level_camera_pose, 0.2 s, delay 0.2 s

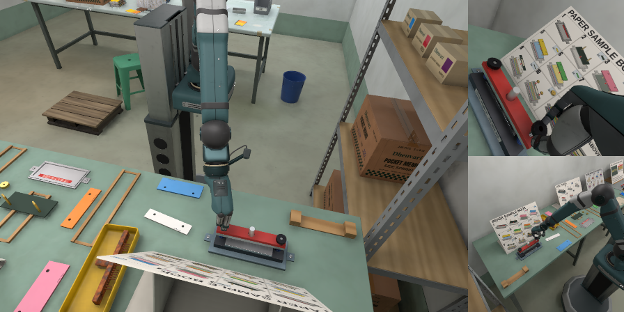R 12 634 420, 0 100 0, 13 0 -99, 11, tips 15 30 124, 15 67 125, 7 45 63. Base. Camera 740, 5 68 73, 100 -7 0
R503659355500600500513500401011t500500500i500500500m500500500 B500500500

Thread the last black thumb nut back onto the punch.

R503661355500600500513500401000t500511497i502489497
